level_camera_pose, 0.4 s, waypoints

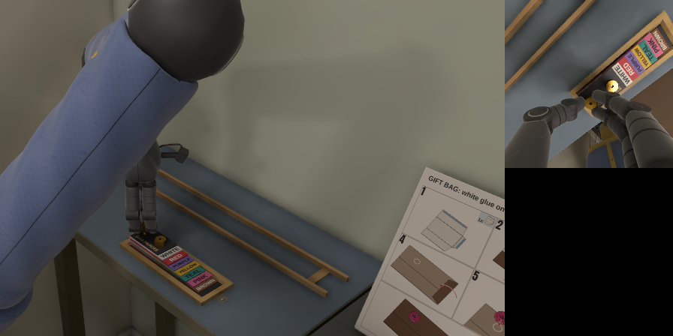R -177 717 1073, 1 100 0, 2 0 -100, 10, tips 0 -17 176, 15 15 178, -15 16 178. Base. Camera 775, 2 48 87, 100 -4 0
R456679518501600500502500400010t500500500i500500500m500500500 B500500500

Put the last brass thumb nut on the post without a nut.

R456680517501600500451501413000t500507497i500494498m500495498
